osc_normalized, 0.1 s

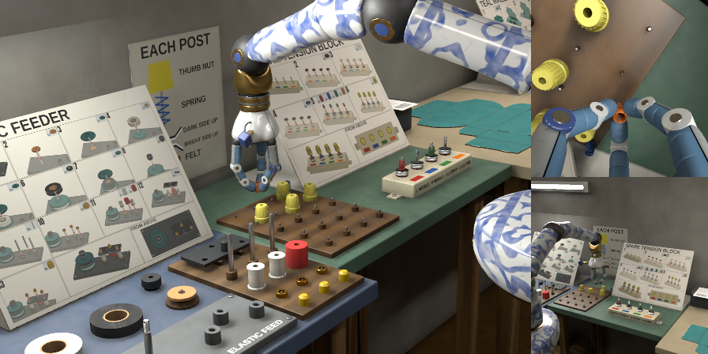R 675 -66 53, 0 0 -100, 97 -25 0, 9, tips 0 -12 147, 11 7 147, -11 6 146. Base. Camera -34 1266 582, 44 -84 -32, -89 -45 -4

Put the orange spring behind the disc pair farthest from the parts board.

[-0.012, -0.023, 0.087, 0.000, 0.000, 0.000, 1.00, 0.000, 0.000, 0.000, 0.000, 0.000, 0.000, 0.000, 0.000, 0.000, 0.000, 0.000, 0.000]
